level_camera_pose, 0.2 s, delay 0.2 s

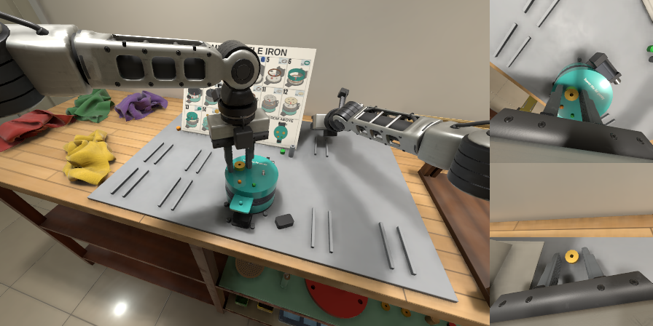R 277 378 625, 1 62 79, 100 0 -2, 40. L -12 297 325, 0 100 0, 96 0 29, 33. Base. Head 1 42. Camera 405, 0 67 74, 100 0 0
R569595406501562579600500498040 L497574331500600500596500529033 B500500500 E500500

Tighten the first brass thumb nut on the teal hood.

L497574331500600500533500594033
